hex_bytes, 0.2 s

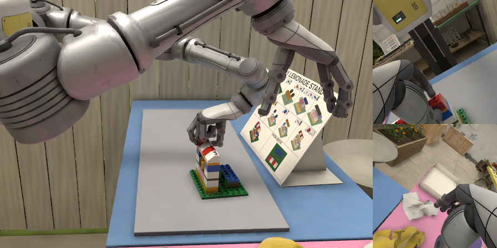R 192 186 617, 0 100 0, 100 0 8, 104, tips 9 -10 133, 25 112 135, 7 113 135, -11 113 131. L 59 427 1014, -21 98 4, 97 20 17, 13, tips 17 -31 120, 18 -72 123, 7 -49 68, -11 -46 61. Base. Camera 538, 1 34 94, 100 -2 0

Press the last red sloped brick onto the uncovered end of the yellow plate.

8008008008008008000008008008008008008008008008008008008008057F87C9800800800DD47FE80D7FD7FF7F4800800800800800800800800800800
